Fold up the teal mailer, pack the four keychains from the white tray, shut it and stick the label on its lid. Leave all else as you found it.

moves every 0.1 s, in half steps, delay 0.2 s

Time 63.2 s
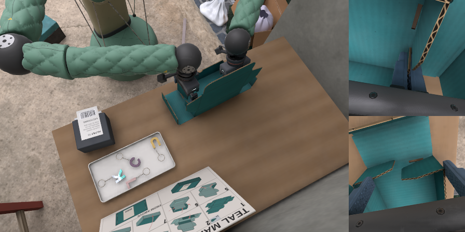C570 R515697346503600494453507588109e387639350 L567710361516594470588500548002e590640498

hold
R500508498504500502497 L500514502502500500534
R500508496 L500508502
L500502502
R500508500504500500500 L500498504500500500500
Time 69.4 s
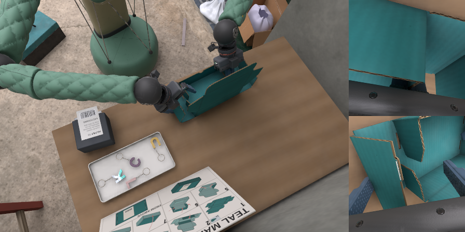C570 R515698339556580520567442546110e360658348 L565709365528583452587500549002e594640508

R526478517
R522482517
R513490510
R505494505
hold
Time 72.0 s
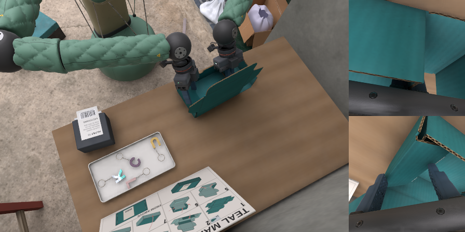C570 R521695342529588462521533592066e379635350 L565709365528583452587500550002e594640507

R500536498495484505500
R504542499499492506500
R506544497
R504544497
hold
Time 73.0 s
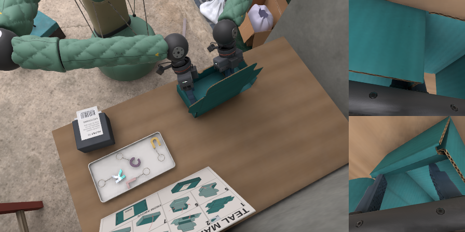C570 R523697342534584459499544590068e380635350 L565709365528583452587500550002e594640507

R500544502516498498500
R498544502
hold
R494542497514502502500
R489532493
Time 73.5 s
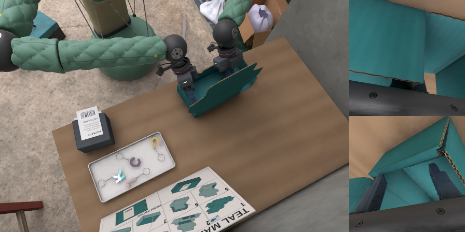C570 R524699343537584461497543590066e380636350 L565709365528583451587500550002e594640507

hold
R491528493509504509500
R493516493494494533500
R495498493479486556500e588448519
R499482496485490540500
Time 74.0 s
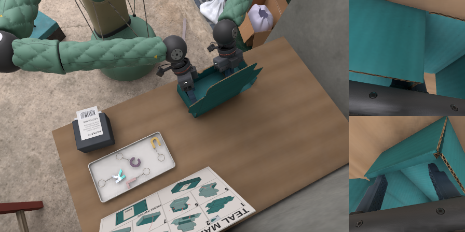C570 R524699343535585460494545589066e383634350 L565709365528583452587500550002e594640507

R498470502499504506500
R484476496516530470500
R477490491528548451500e439544484
R481504490525528465500e453540488
R494512497512498487500e479530493
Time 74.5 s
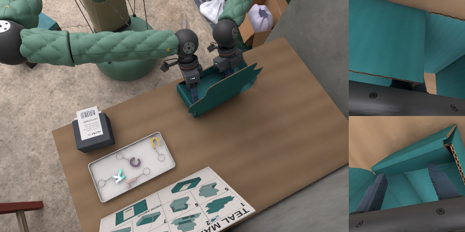C570 R521696341527587458503543590066e382632351 L565709365528583452587500550002e594639508

R502520502500486502500
R503520504498488504500
R505526505498492504500
R506528503500494504500
R504528502
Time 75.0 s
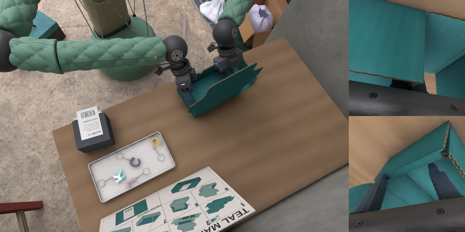C570 R521698341533586462501540591066e379635350 L565709365528583452587500550002e594640507

hold
hold
hold
R498520498502496516500
R495514495496492532500
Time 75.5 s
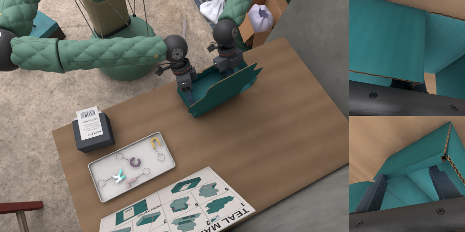C570 R522698341533585459499543590067e379635350 L565709365528583452587500550002e594640507

R493510495491488541500
R489508493491486541500e557470513
R487506492492486533500e541480509
R487506492495484522500e520492504
R485506492498484514500e506502501
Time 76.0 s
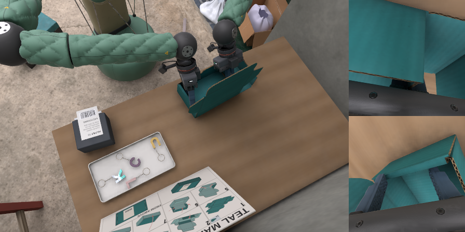C570 R520698340511587453477548585066e390627353 L565709365528583452586500550002e594639507

R483508492501486512500
R485516492501490510500
R487526494
R489532495499500506500
R489538495
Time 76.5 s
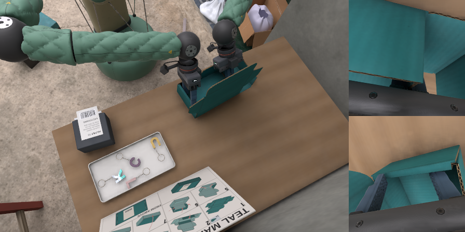C570 R520698340511588453468548582066e390626353 L565709365528583452586500550002e594640507

R489542495501502504500
R489544495
hold
R489542495509504507507
hold
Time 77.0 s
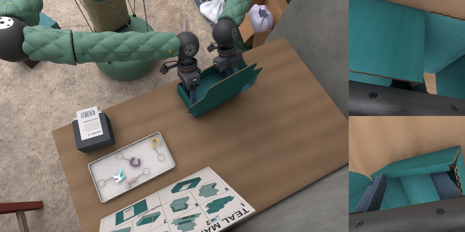C570 R520699340512585449469552579069e391627353 L565709365528583452586500550002e594640507

hold
hold
hold
R495528495516510502500 L502518502504502502540
R498516498516516498500 L502516502504502502540
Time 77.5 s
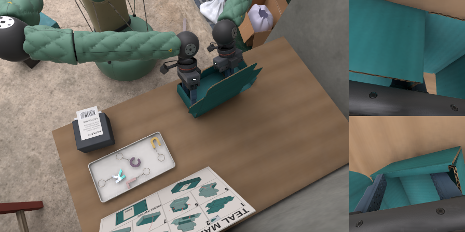C570 R520699340512585448469553579069e391627353 L565709365528583452586500550002e594640507

R498516498514514498500 L502506502504502502540
L502490502505502505540
L494468499511502509540
L494444501520500515540
L495424507530500522540e485462476
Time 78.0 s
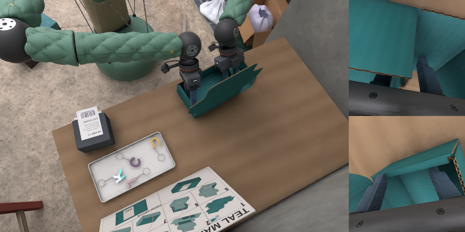C570 R520699340510586451477550583067e391627353 L566707365525586455587500550048e594639507

L500418514535500526540
R496518500 L521446527537500529500
L536494537535502526500
L527544528522500515500
L509572511e500542484
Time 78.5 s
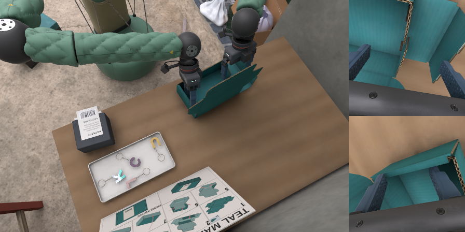C570 R520699340511587451476550583067e391627353 L569694370504598483586505550110e591633504

L496574500502500500500e498538484
L494558497e498534486
L489534495e494520481
L483518492e493516479
L481504490e491512477
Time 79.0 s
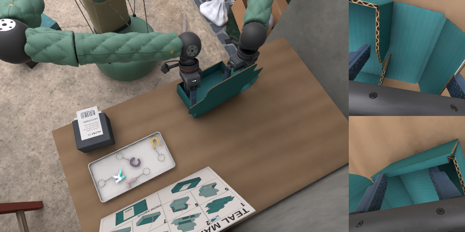C570 R520699340510587451476550583067e391627353 L570709371501599487586505551110e592640502

L483498492
L487490494
L492478497
L493466495
L489460495498500502500
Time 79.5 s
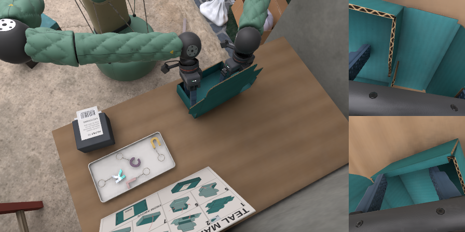C570 R520699340510587451476550583067e391627353 L567709370502599487586505551110e591639500

L483456492495502505500
L479458489493502511500e499502496
L477456487488504517500e502508500
L479458489485504522500e507518509
L505472505482504530500
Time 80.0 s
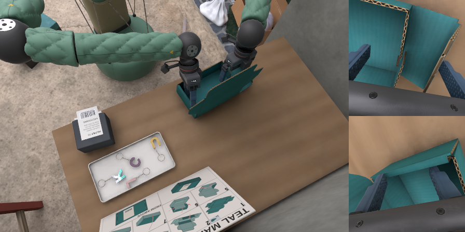C570 R520699340510587451476550583067e391627353 L564699368497599484586511550110e591637501

L532488518479506536500
L545510528477506537500
L535524525475506537500
L505524507480504532500
L475512487487502523500e500544500
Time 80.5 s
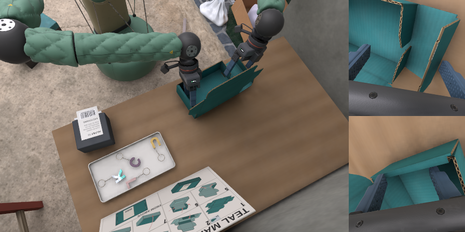C570 R520699340510587451476550583067e391627353 L569696371468589468580544541110e598652516

Re512514499 L462492479492502513500
L466474482
L468466484
L470472484
L472480484
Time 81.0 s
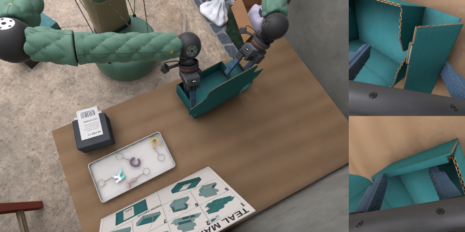C570 R520699340510587451476550583067e391626353 L564696368454580461573559535110e598655515

L475484487
L483490492
L492494497500500500500
L496498500
hold
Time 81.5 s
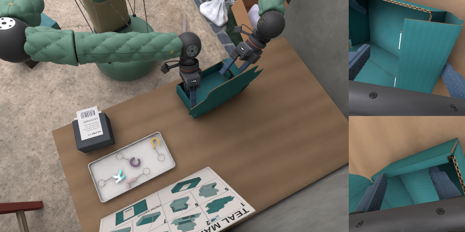C570 R520699340510587451476550583067e391626353 L559692365455580461573558535110e597653512

L496498500500500500460
L498498500500500500460
L498498500500500500460
L496498500500500500468
L496496500
hold
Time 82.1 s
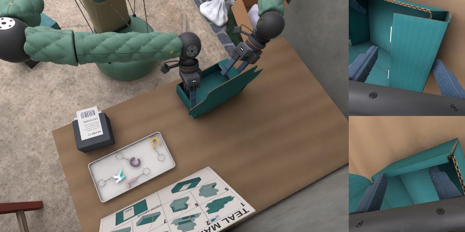C570 R520699340510587451477550583067e391626353 L559692365455580461573558535067e597653512

L498498500498504498500
L496504498491522479500
L495512495483540456500
L494512497483544443500e491472477
L496510500484540438500
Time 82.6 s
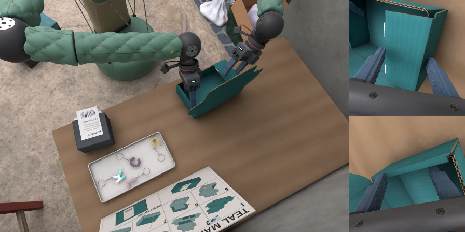C570 R520699340510587451477550583067e391626353 L559693365459583462582551525066e596652511

L500506500490528436500
L500504500496516437500
L500496498497506441500
L500494498496504447500
L500496498497520455500e487470476
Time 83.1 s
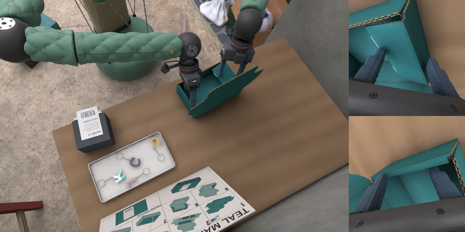C570 R520699340510587451477550583067e391627353 L559696364499592460600499497066e594640507

L502502500502538464500
L508506503503550472500
L510514503503554476500e505510509
L504520499502540486500
L502532498503522492500
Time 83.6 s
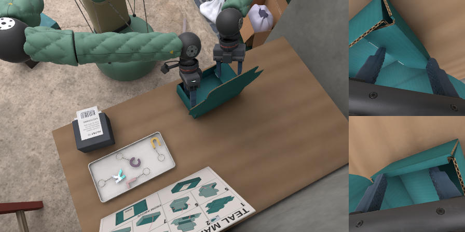C570 R520699340510587451477550583067e391626353 L560696364519587455588465469066e593634507

R496518500506502503500 L502538498503510494500
L502540498
L508536501504502497500
hold
hold
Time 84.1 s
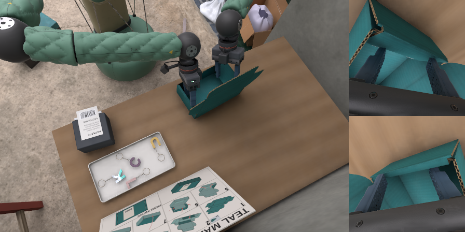C570 R520699340511587451476550583067e391627353 L557698362515586451580461455066e593637506

L515524510
hold
L517522510506494499500
L523516511516498488500
L526510515525502475500
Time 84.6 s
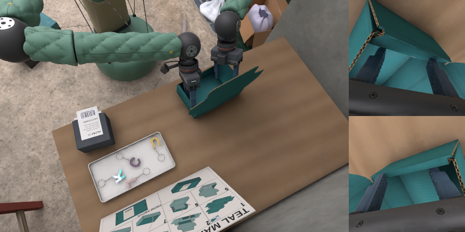C570 R520699340511587451476550583067e392627353 L557699362515586451578459453066e593636507

L528508516530504467500e472462450
L526508515530506467500
L522506515525508475500
L520508515518510484500
L521508513511510491500
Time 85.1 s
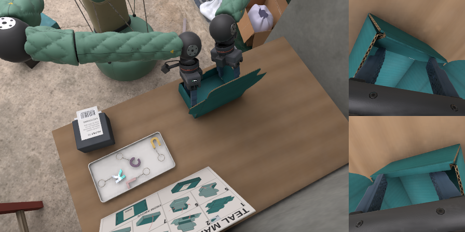C570 R521699340511587451476550583067e392626353 L561698364534588466563452439066e588627498

L521510513509508495500
L519518512506504497500
L517526510
L517532510502496498500
L517536510502494498500
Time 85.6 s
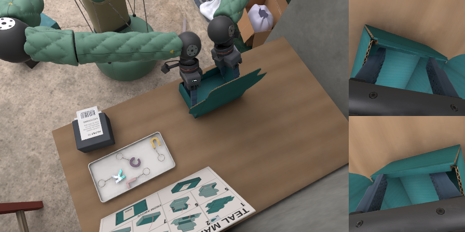C570 R521699340512587452475550583067e392626353 L561699365535588468554453431064e588627498

L515538510500492498500
L515538510500490498500
hold
hold
hold
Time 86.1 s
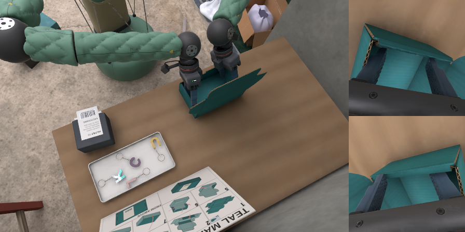C570 R521699341513587452475550583067e392627353 L561703364535588469556454431065e588629497

hold
hold
hold
hold
hold
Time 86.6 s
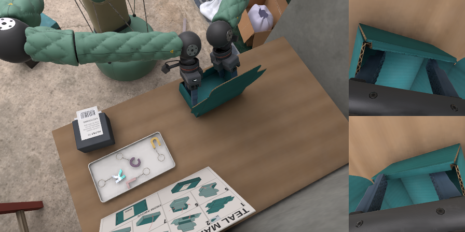C570 R521699341512587452475550583067e391627353 L561703364535588468555453431065e588629497

hold
hold
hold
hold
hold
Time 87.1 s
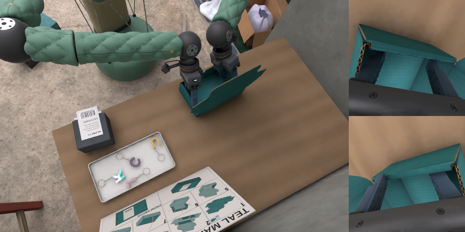C570 R521699341512587452475550583067e391627353 L561703365536588468555453431065e588629497

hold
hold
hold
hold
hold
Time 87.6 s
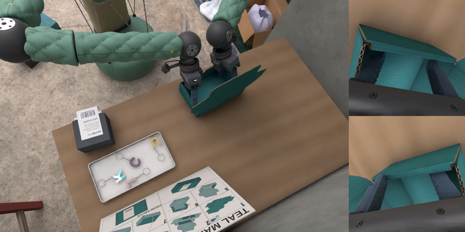C570 R521699341512587452475550583067e391627353 L561703365536588468555453431065e588629497

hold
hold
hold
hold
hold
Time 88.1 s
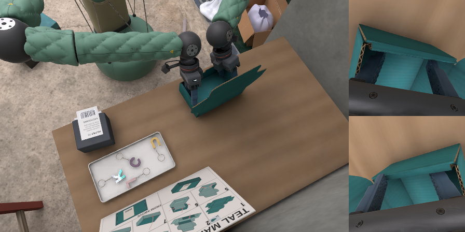C570 R521699341512587452475550583067e391627353 L561703365536588468555453431065e588629497

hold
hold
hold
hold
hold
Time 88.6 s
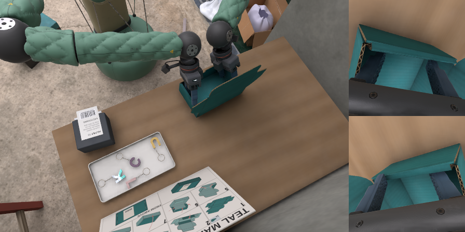C570 R521699341512587452475550583067e391627353 L562703365536588468555453431065e588629497

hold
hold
R494518497505508505500 L506500501500496500500e494502487
R502518500505510505500 L501490492500500500500
L499476492494502501500
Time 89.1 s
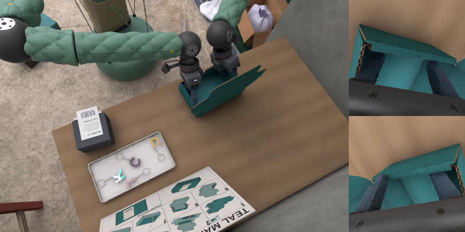C570 R521699341512587452475550583067e392627353 L562704365535588468555453431065e587628497

R500518500506502503500 L498468498487500504500
L498466502487496508500
L500468502484488514500
L509480507474462535500e520532531
L517494512467444552500e529552544
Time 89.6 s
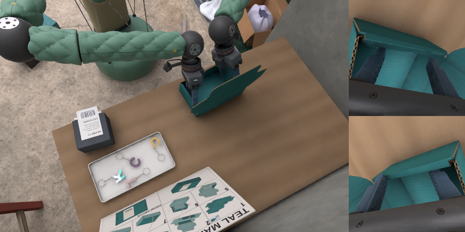C570 R522699341509587451479550584067e394626353 L561697363532587461558450435066e589628502

L515506510479464540500e521548529
L507514505496496514500e507526507
L500522500504512499500
L498524498505514493500
L499530496505512495500
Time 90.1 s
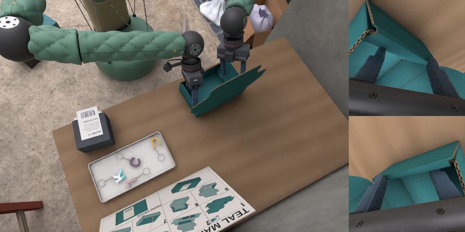C570 R522699341509587451479550584067e394626353 L564696365518587454582461458066e594635509

L497536496
hold
L500534496506502503500
hold
hold
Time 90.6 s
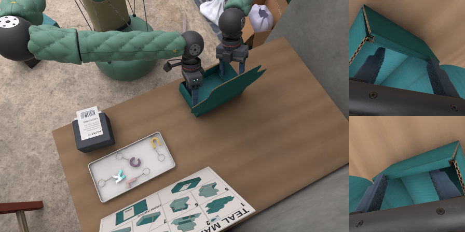C570 R522699341509587451478550584067e394627353 L563697365520585452578456455067e594635509

hold
L500532498
hold
hold
hold
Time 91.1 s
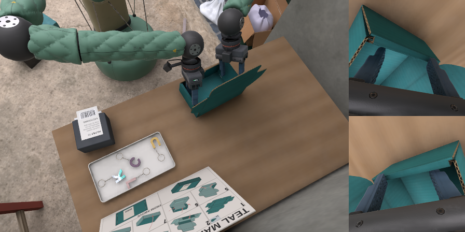C570 R522699341509587451479550584067e394627353 L563698365521585452577456455066e594635509

hold
hold
L502534498507504505500
L502540496
L502542496507504505500
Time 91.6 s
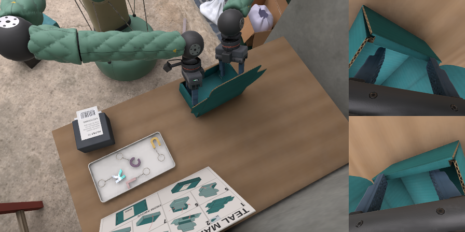C570 R522699341509587451479550584067e394627353 L563698365521585452577456454066e594635509

hold
hold
L504526499516504498500
L508514499526508487500
L512510501531510480500e476472453
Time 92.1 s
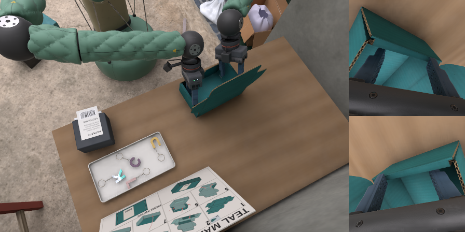C570 R522699341509587451478550584067e394627353 L563698365522585452575454453067e593635507

L513508506531512476500e474468452
L511506509525514479500
L511506509518516486500
L511506509513516492500
L511508509509512495500
